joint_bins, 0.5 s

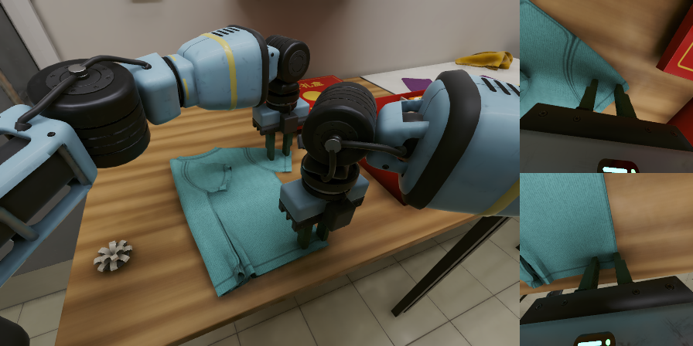R joints 132 12 -91 97 -82 90 -137, 467 9 14, 0 -1 -100, 66 -75 1, 27. L joints 132 10 -100 47 102 -89 78, 677 119 14, 0 0 -100, 67 -74 0, 30. Torso joints 301. Base. Head 17 41. Camera 226 25 350, 72 22 -66, 30 -95 0

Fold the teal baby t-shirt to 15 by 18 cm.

127 127 128 129 127 127 130 43 130 134 123 139 132 133 132 43 130 128 128 128 128 128
